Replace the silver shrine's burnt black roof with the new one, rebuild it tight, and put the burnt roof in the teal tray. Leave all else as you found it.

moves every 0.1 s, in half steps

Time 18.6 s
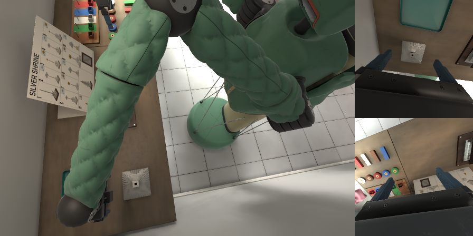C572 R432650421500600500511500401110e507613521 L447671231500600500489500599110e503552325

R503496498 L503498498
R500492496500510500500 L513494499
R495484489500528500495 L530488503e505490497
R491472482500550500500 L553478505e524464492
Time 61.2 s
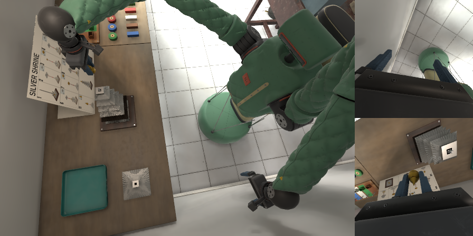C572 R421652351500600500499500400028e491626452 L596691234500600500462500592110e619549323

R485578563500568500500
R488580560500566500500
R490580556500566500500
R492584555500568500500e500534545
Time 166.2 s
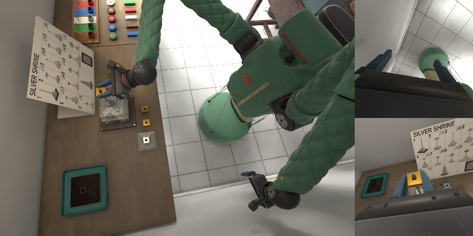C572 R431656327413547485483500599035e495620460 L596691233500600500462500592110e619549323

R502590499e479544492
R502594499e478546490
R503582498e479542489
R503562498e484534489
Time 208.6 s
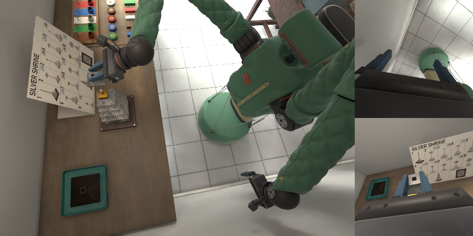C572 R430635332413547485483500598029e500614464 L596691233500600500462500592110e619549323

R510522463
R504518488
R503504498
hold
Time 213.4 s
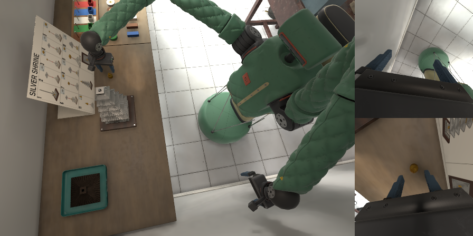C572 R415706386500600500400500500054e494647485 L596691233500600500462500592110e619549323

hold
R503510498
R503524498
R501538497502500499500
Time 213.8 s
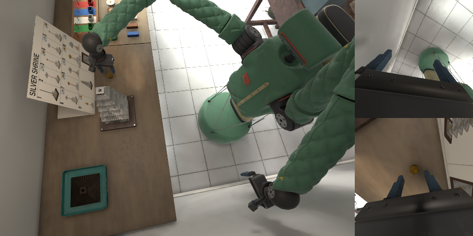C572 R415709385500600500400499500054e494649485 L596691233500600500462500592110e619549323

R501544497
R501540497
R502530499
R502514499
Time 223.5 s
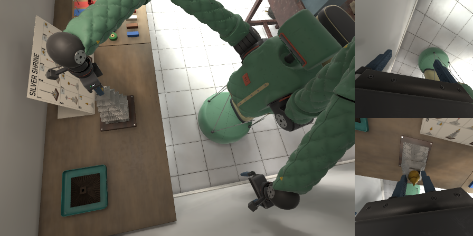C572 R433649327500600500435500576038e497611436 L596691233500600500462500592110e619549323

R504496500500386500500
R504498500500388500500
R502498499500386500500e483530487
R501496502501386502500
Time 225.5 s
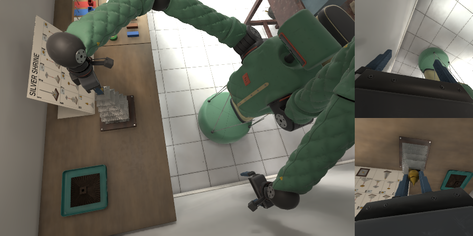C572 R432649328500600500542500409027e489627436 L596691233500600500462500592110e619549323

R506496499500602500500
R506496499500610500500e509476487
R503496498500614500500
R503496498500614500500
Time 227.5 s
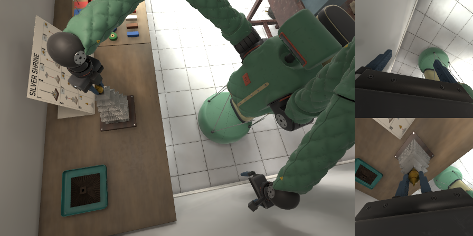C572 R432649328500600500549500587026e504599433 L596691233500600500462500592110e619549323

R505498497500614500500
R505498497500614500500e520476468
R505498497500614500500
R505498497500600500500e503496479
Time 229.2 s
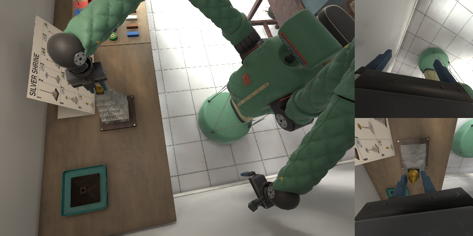C572 R433649327500600500591500542037e505598432 L596691233500600500462500592110e619549323

R503498501500386500500
R503496501500386500500e476540499
R503496501500386500500
R504496500500388500500
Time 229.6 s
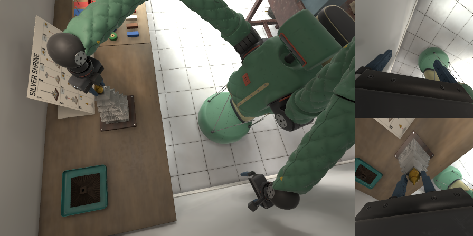C572 R433649327500600500539500592037e501605434 L596691233500600500462500592110e619550323

R503498501500386500500e475536494
R502498499500386500500
R502498499500386500500
R504498500500386500500
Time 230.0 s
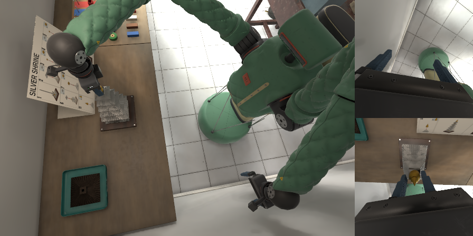C572 R433649327500600500448500585037e496611436 L596691233500600500462500592110e619549323

R503496501500390500500e485530491
R503496501500388500500
R503496501500386500500
R503498501500388500500e484530489
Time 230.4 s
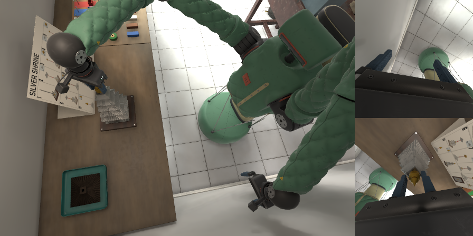C572 R433649327500600500402500519037e494617436 L596691233500600500462500592110e619549323

R502500499500388500500
R503496498500388500500
R504498500500388500500
R503496501500388500500e490524487
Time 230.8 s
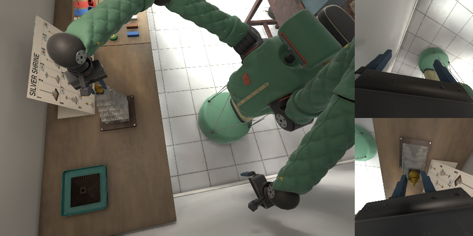C572 R433649327500600500419500441037e491622436 L596691233500600500462500592110e619549323

R503496501500386500500
R503496498501388502500
R502498499501386502500
R502498499500388500500e489522486
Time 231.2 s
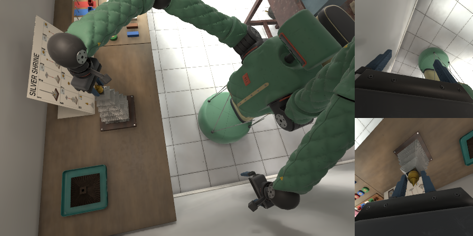C572 R433649327499600500491500400037e489626436 L596691233500600500462500592110e619550324

R503498501502388499500
R504496500500400500500
R504496500500422500463
R503498501500452500500
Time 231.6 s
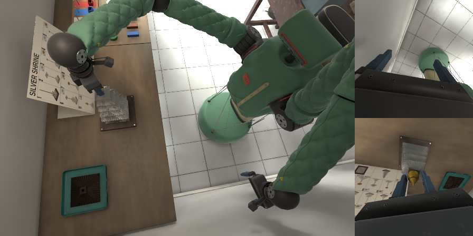C572 R433649327500600500559500419037e488629436 L596691233500600500462500592110e619549323

hold
R503498498501516502500
R503498498500546500500e503492489
R503498498500574500500e515464490
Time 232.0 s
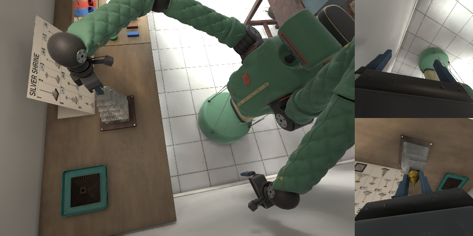C572 R433649328500600500553500415027e488628436 L596691234500600500462500592110e619549323

R503498498500598500500e517460489
R503498498500612500500
R503498498500612500500
R503498498500612500500e506484487
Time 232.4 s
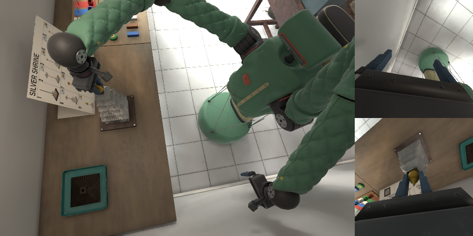C572 R433649328500600500480500402027e492621436 L596691233500600500462500592110e619550323

R503498498500614500500
R503498498500612500500
R503498498500614500500e508482486
R503498498500616500500
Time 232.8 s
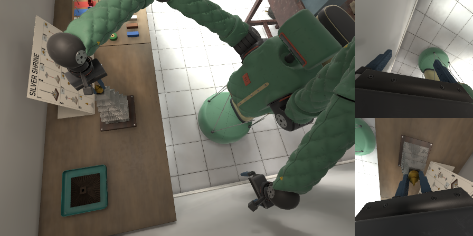C572 R433649328500600500413500450027e494616436 L596691233500600500462500592110e619549323

R503498498500612500500
R503498498500612500500e509484485
R503498498500614500500
R504498500500614500500e511480484
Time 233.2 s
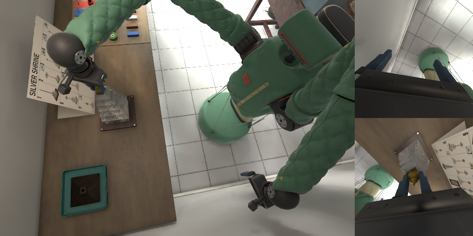C572 R433649327500600500405500531027e497611435 L596691233500600500462500592110e619549323

R504498500500612500500
R504498500500608500500
R505498497500602500500
R505498497500604500500
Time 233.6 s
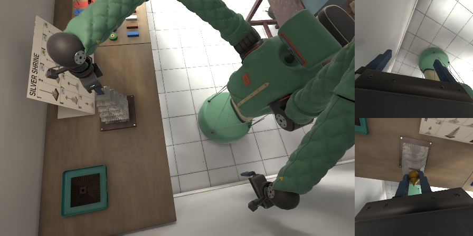C572 R432649328500600500455500589027e500606434 L596691233500600500462500592110e619549323

R505498497500608500500
R505498497500610500500
R505498497500612500500
R505498497500612500500
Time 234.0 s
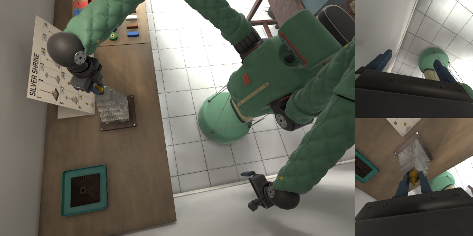C572 R432650328500600500534500594027e503600433 L596691233500600500462500592110e619549323

R505498497500612500500e516476473
R505498497500612500500
R505498497500614500500
R505498497500606500500
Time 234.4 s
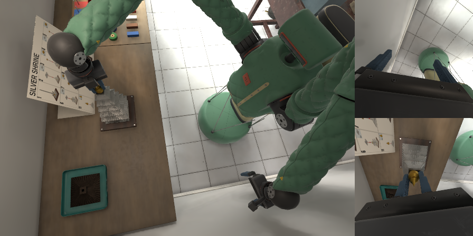C572 R433650328500600500592500538027e508594430 L596691233500600500462500592110e619549323

R505498497500586500500e493512488
R503498498500558500511e481524496
R503498498500528500500
hold
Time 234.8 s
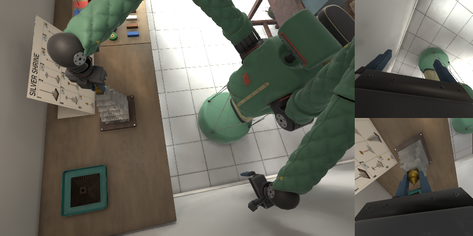C572 R433650328500600500600500493032e508594430 L596691233500600500462500592110e619549323

hold
hold
R503496501498500501500
hold
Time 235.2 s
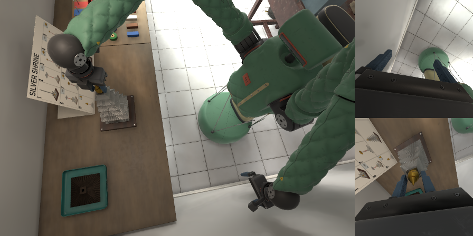C572 R433650327500600500600500493038e508594430 L596691233500600500462500592110e619549323

hold
hold
R503496501500472500500
R503496501500442500500
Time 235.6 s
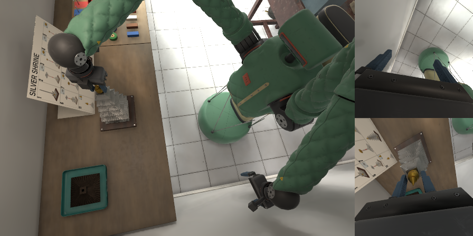C572 R433650327500600500600500501038e508594431 L596691233500600500462500592110e619549323

R501498502500418500500
R503498501500398500500
R503498501500390500500
R503496501500388500500e473540495
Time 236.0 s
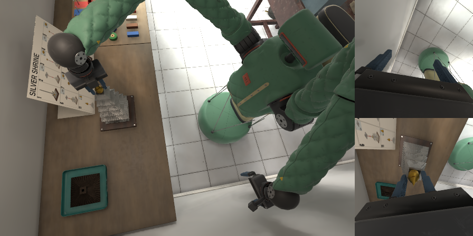C572 R433650327500600500576500565038e503601434 L596691233500600500462500592110e619549323

R502498499501386502500
R504496500501384502500
R503498501500388500500
R503498501500388500500e479534492
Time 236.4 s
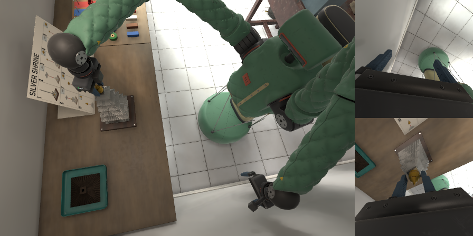C572 R433649327500600500502500600038e499608435 L596691233500600500462500592110e619549323

R502498499500390500500
R503496498500388500500
R503498501500388500500
R503498501500386500500e482530490
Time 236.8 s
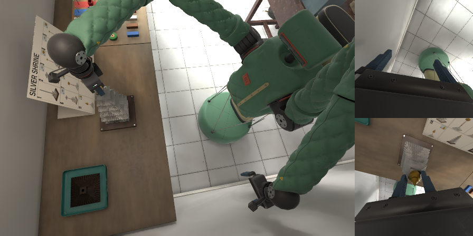C572 R433650327500600500428500569038e495614436 L596691233500600500462500592110e619549323

R503498501500386500500
R504496500500388500500
R503496501500386500500
R502496499500388500500e489524486
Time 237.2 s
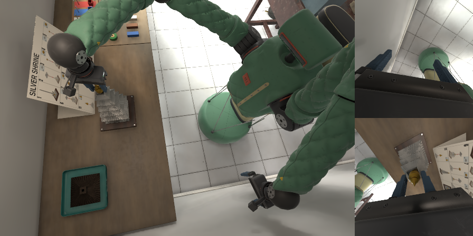C572 R433650327500600500400500492038e493619436 L596691233500600500462500592110e619549323

R502498499500388500500
R504498500500386500500
R503498501500386500500
R502496499500390500500
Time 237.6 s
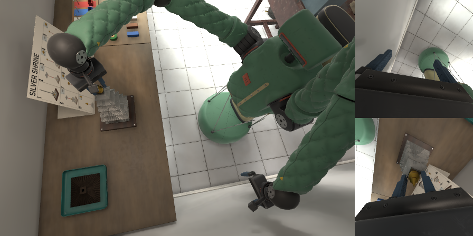C572 R433650327500600500439500420038e491623436 L596691233500600500462500592110e619549323

R502498499501390502500e492522486
R504496500501388502500
R504496500500388500500
R502496499500390500500e489522486
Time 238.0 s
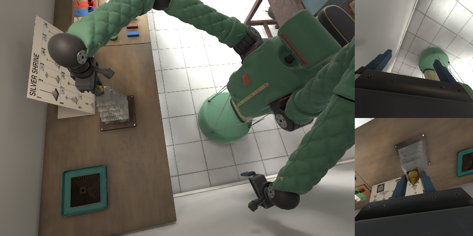C572 R433650327500600500517500401038e489627436 L596691233500600500462500592110e619550324

R502498499500406500500
R503498501500426500463
R503498501500458500500
R503496501500490500500
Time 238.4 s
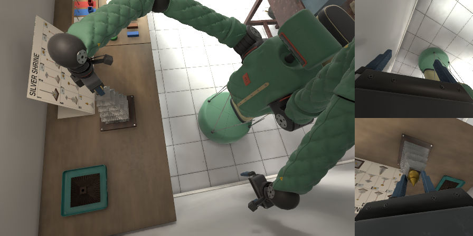C572 R433650327500600500565500424036e488630436 L596691233500600500462500592110e619549323

R504496500500526500500
R504496500500556500500e504488488
R504496500500582500500e515462490
R504496500500604500500
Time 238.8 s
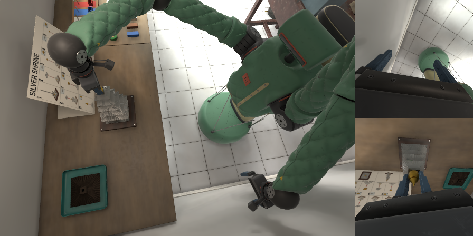C572 R432650328500600500535500406026e490625436 L596691233500600500462500592110e619549323

R504496500500614500500e509476487
R505496497500614500500
R505496497500612500500e507482484
R505496497500612500500
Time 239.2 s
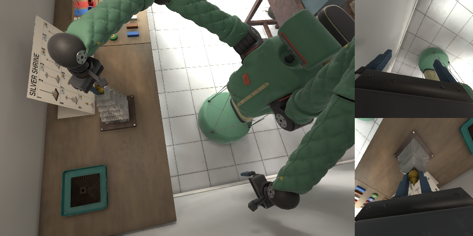C572 R432650328500600500454500411026e492619436 L596691234500600500462500592110e619549323

R505496497500614500500
R505496497500614500500e509482485
R505496497499614498500
R505496497499614498500
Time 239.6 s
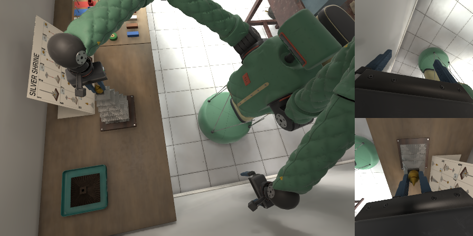C572 R433650328500600500406500465026e495614436 L596691234500600500462500592110e619549323

R505496497500614500500e509482485
R505496497500612500500
R505498497500614500500e512480481
R503498498500610500500
